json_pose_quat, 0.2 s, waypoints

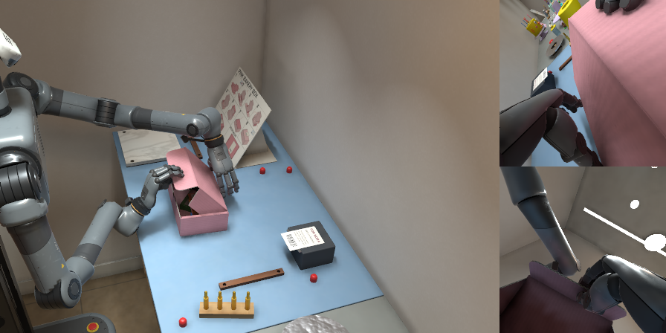R 502 3 1043, 98 17 6, -7 0 100, 0, tips 17 44 122, 24 58 124, 6 58 125, -14 59 121. L 654 38 952, 13 23 -96, -13 97 22, 96, tips 17 13 122, 29 -106 123, 6 -107 125, -18 -107 121. Base. Camera 228 -1274 2059, 30 74 -60, 94 -35 4
{"right": {"position": [0.502, 0.003, 1.043], "rotation": [0.474, 0.437, 0.526, 0.554], "gripper": 0.000, "thumb": [0.017, 0.044, 0.122], "index": [0.024, 0.058, 0.124], "middle": [0.006, 0.058, 0.125], "ring": [-0.014, 0.059, 0.121]}, "left": {"position": [0.654, 0.038, 0.952], "rotation": [0.072, -0.058, 0.989, 0.114], "gripper": 0.096, "thumb": [0.017, 0.013, 0.122], "index": [0.029, -0.106, 0.123], "middle": [0.006, -0.107, 0.125], "ring": [-0.018, -0.107, 0.121]}, "base": [0.000, 0.000, 0.000]}

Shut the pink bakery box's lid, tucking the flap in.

{"right": {"position": [0.507, 0.002, 1.027], "rotation": [0.465, 0.447, 0.535, 0.546], "thumb": [0.021, 0.064, 0.112], "index": [0.023, 0.046, 0.120], "middle": [0.006, 0.046, 0.120], "ring": [-0.014, 0.056, 0.120]}, "left": {"position": [0.652, 0.038, 0.949], "rotation": [0.067, -0.050, 0.990, 0.115], "index": [0.030, -0.111, 0.121], "middle": [0.006, -0.107, 0.124]}}
